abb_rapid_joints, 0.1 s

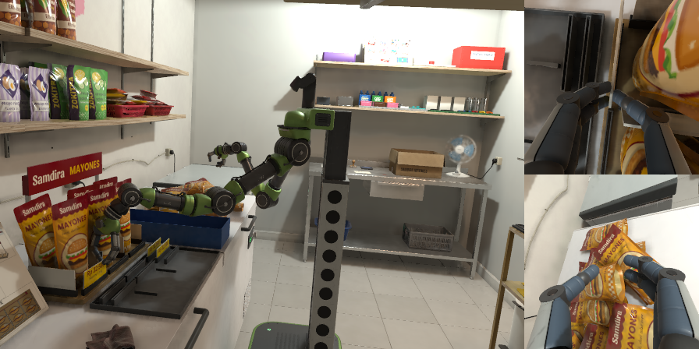R joints 29 20 127 12 -69 132, 588 -524 1104, 49 -61 -63, -87 -26 -43, 34, tips 0 -26 146, 12 25 146, -12 25 146. L joints 36 53 51 4 -63 136, 667 705 926, -10 41 -91, 99 4 -10, 0, tips 0 8 144, 12 -7 146, -12 -7 146. Torso joints 548. Base. Camera 14 1954 1477, 11 -98 -17, -99 -12 6
T_ROB_R: MoveAbsJ [29.3,19.8,126.7,12.0,-69.1,131.7], vmax, fine, tool0;
T_ROB_R: g_MoveTo 34.5;
T_ROB_R: Set_thumb [0.0,-26.3,145.7];
T_ROB_R: Set_index [11.5,25.1,146.2];
T_ROB_R: Set_middle [-11.5,25.4,146.4];
T_ROB_L: MoveAbsJ [35.9,52.8,50.7,3.6,-62.7,136.0], vmax, fine, tool0;
T_ROB_L: g_MoveTo 0.0;
T_ROB_L: Set_thumb [0.0,7.8,144.3];
T_ROB_L: Set_index [11.5,-7.3,146.3];
T_ROB_L: Set_middle [-11.5,-7.2,146.2];
Set_torso [548.3];
Set_base [0.0,0.0,0.0];

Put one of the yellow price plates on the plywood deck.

T_ROB_R: g_MoveTo 34.3;
T_ROB_R: Set_thumb [0.0,-27.1,145.0];
T_ROB_R: Set_index [11.5,24.9,146.2];
T_ROB_R: Set_middle [-11.5,25.8,146.3];
T_ROB_L: MoveAbsJ [36.2,53.7,49.0,4.6,-62.8,136.3], vmax, fine, tool0;
T_ROB_L: Set_thumb [0.0,-10.9,134.7];
T_ROB_L: Set_index [11.5,10.0,137.9];
T_ROB_L: Set_middle [-11.5,8.7,138.0];
Set_base [0.0,-0.1,0.0];
